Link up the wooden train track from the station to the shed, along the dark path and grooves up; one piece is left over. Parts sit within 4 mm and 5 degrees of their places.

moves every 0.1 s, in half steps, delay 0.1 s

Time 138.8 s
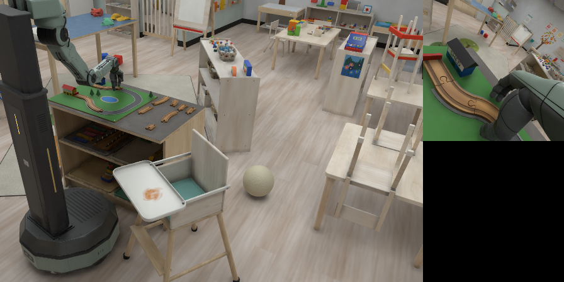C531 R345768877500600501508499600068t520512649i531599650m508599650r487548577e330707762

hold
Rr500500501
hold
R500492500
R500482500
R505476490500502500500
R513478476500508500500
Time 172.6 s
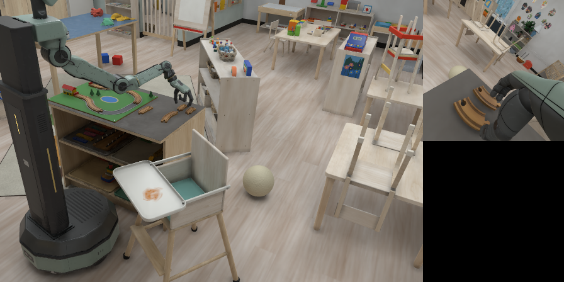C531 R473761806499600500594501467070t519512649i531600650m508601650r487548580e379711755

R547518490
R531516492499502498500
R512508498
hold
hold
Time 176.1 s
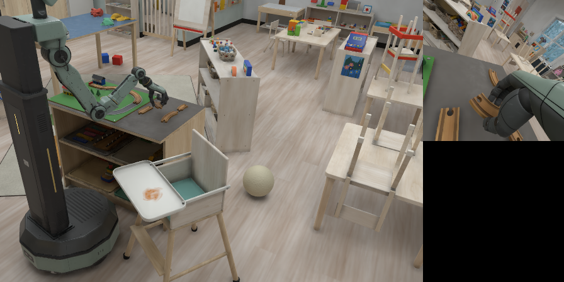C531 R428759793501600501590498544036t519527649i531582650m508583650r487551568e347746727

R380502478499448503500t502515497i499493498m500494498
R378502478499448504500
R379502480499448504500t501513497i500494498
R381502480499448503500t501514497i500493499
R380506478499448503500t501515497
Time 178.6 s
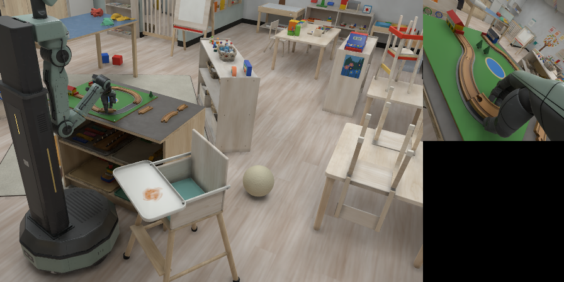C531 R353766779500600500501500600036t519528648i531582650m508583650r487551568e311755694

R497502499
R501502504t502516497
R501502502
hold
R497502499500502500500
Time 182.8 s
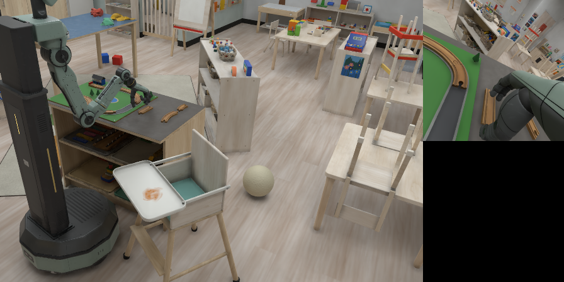C531 R405760795498600500579501561070t520511649i531600650m508601650r487548579e335751719

R608500533499552496500
R607500533501552496500
R604498532501550496500
R600500531499548498500
R592500528499546498500
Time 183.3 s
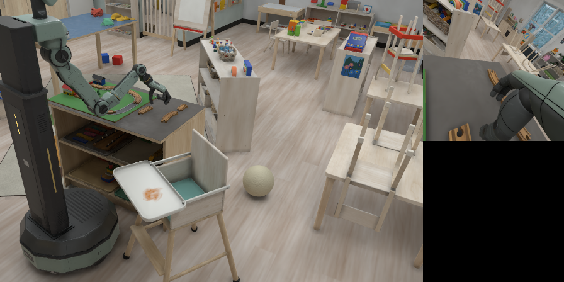C531 R434760804499600500599501516070t520511649i531600650m508601650r487548579e351742736

R583500526501542496500
R578500524501538496500
R566502520499532498500
R554508515499526498500
R548510515501522497500
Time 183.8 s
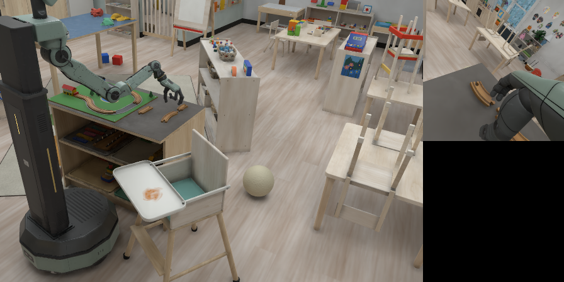C531 R456760810499600500598501480070t520511649i531600650m508601650r487548579e366725751

R548510515501522497500
R545512514499522498500
R538516512499518498500
R529516509502514499500
R514510504502508499500
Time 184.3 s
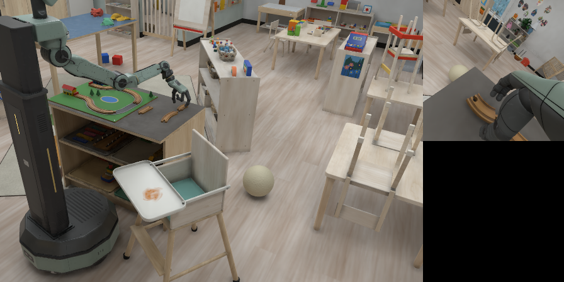C531 R468764814500600500592500462070t520511649i531600650m508601650r487548579e376709760

hold
hold
R498516501t500501500i500499500m500499500
R500532500497498499500t500504500i500495500m500496500
R500532500t500508500i500492500m500492500
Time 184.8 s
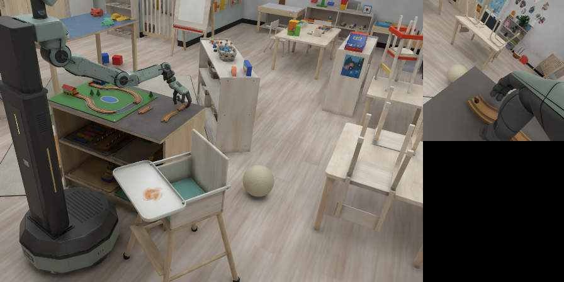C531 R469767814500600500591500460069t520512649i531600650m508600650r487548579e378706761

R500520500t500510500i500490500m500490500
R499510498t500511500i500490500m500489500
Rt500510500i500489500m500489500
Rt500510500i500496500m500495500
Rt500503500i500496500m500496500
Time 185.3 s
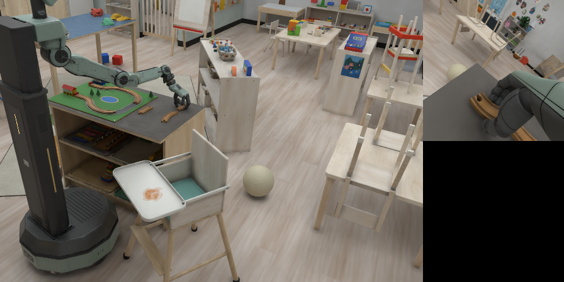C531 R469771814500600500592500460041t520524649i531584650m508585650r487548579e378705762

R500498500t500500499i499500500m500499499
R499496498t501510498i499495499m500494498r500500499
R500494500t502521495i499491498m500490497r500500496
R500496500t502527493i499487497m499487496
Rr500500496
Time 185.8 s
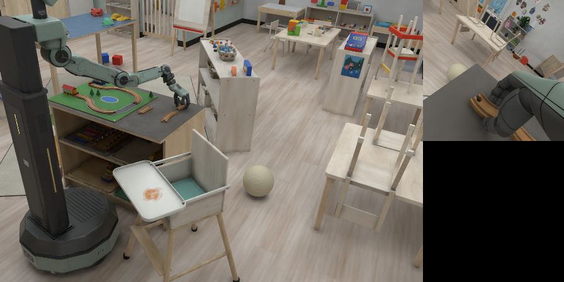C531 R469770814500600500592499460036t520528648i530582650m508582650r487548577e378705761

Ri499486497m499487496r500500497
Rt502523494i499488497m500488496r500500497
R500492500t502522495r500501497e499494498
R500480500t501520496i499490498m499490497r500501497e499482498
R500466500t501518496i499491498m499491497r500501497e500468500
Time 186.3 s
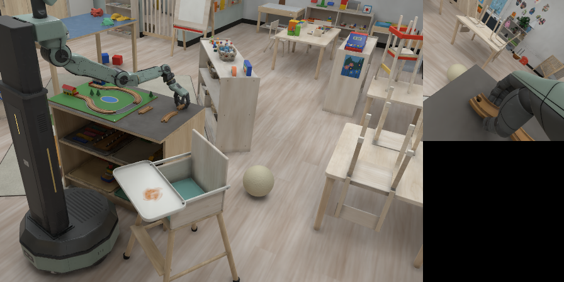C531 R469769814500600499592499460035t520527648i531582650m509582650r487549572e378705762

R500456500t501516496i499492498m499492497r500501497e499464498
R500452500t501514497i499493498m500493498e499464498
R499458498r500502498e499464498
R500460500e499462498
R500462500e500462500
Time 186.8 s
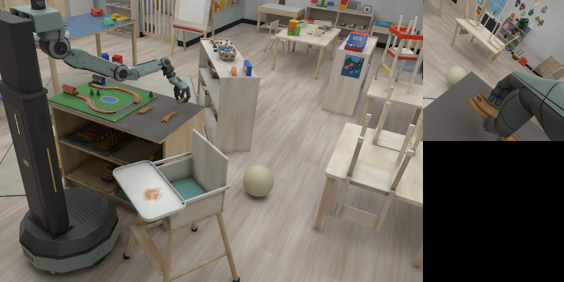C531 R469757814500600500592499460036t519527648i530582650m508582650r487551568e378696761

R500462500e500462500
R500464500e500462500
R500464500e500462500
R500464500e500462500
R500464500e500462500
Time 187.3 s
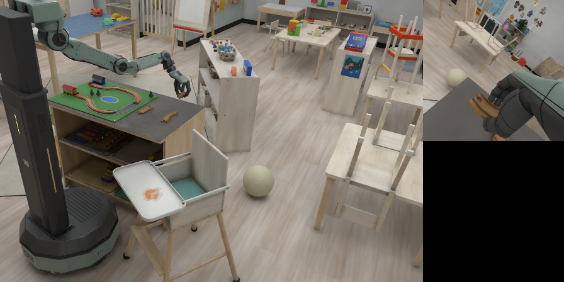C531 R469746814500600499592499460036t519527648i530582650m508582650r487552567e378685761

R500462500e500464500
R500464500e500464500
R500466500e500464500
R500470500e500464500
R500482500e500468500
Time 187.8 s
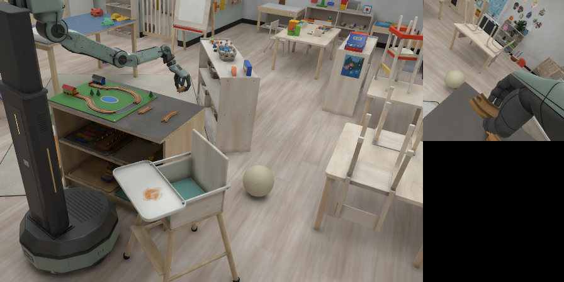C531 R469736814500600500592499460036t519527648i530582650m508582650r487552567e378675761

Re500482500
hold
hold
hold
hold
R489502498500492500500
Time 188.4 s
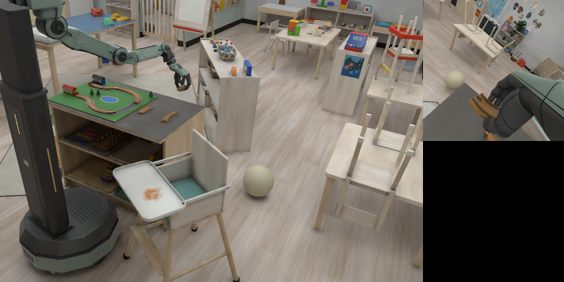C531 R469735814500600499592499460036t519527648i530582650m508582650r487552567e378670762

R477506493500482500500
R467510490502474499500
R463510490502470499500
R460512488500468500500
R456514488500464500500
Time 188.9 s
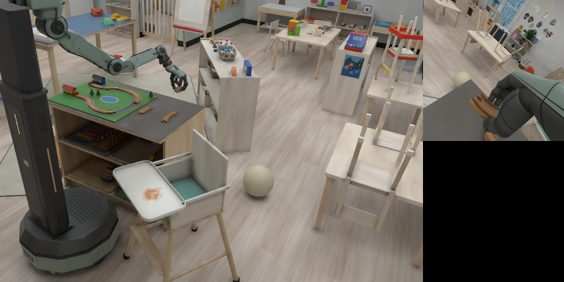C531 R462737812501600500597499478036t519527648i530582650m508582650r487552567e370686754

R446518485501456502500
R437518482501448502500
R432520479500444500500
R428522480500440500500
R426524481499438503500
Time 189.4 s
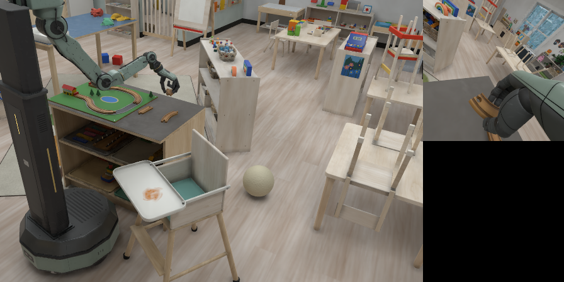C531 R446742808501600500598499522036t519527648i530582650m508582650r487552567e357704738

R428524480501440502500
R427524479501440502500
R427524479501438502500
R426524481501438502500
R426524481499440503500
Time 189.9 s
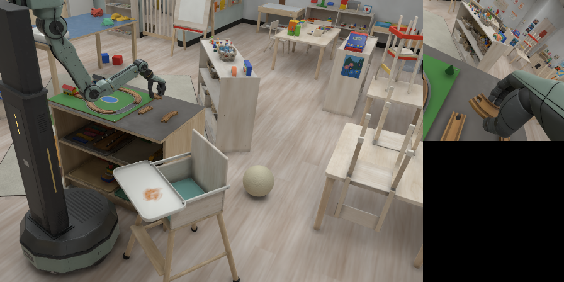C531 R426748802502600500568499573036t519527648i530582650m508582650r487552567e344714723

R425524479499440503500
R427524479499438504500
R428524480499438504500
R426524481499438503500
R426524481499438503500
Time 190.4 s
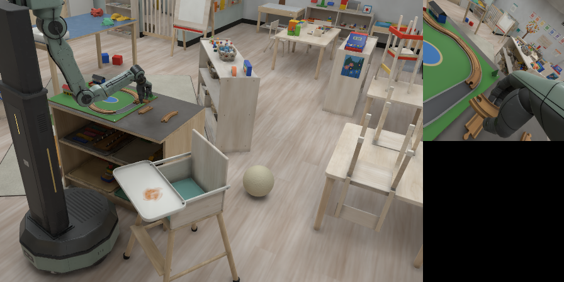C531 R405754796501600500516499599036t519527648i530582650m508582650r487552567e337717715

R427524479499440504500
R427520479499440504500
R428518480499438503500
R426522481497438503500
R428526480497442503500
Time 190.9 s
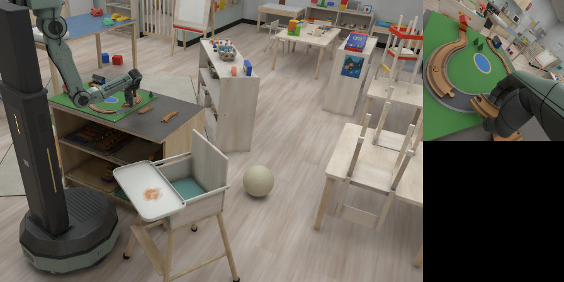C531 R384760791502600501458500591036t519527648i530582650m508582650r487552567e334718713

R446522485499456503500
R467514490499472503500
R486506496
R498502501499498503500
hold
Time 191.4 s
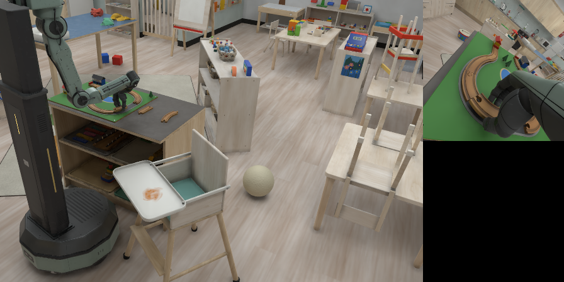C531 R372764787501600501429500571036t519527648i530582650m508582650r487552567e332718713

hold
hold
R499502498
R499504498
R498504501
R499504503
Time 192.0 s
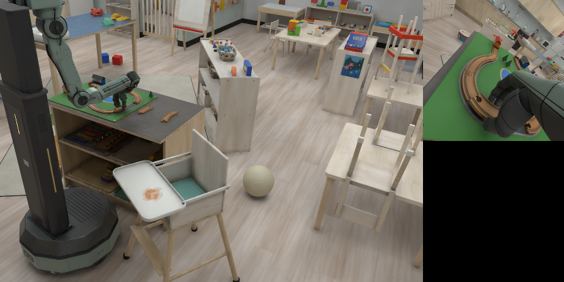C531 R372765787500600500429500571036t519527648i530582650m508582650r487552567e333718713

hold
R500502500
R501502497
R499502498
R498502501
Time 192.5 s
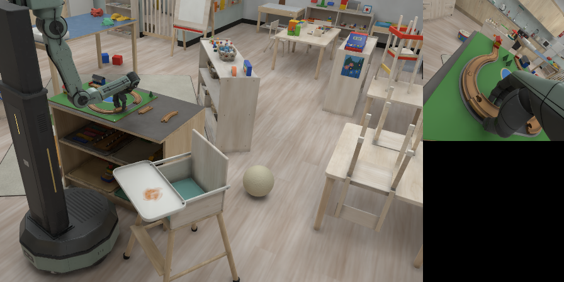C531 R372766787500600500430500571036t519527648i530582650m508582650r487552567e333718713

hold
R499502498
R499504498500502500500
R499504498500504500500
R499504498500504500500
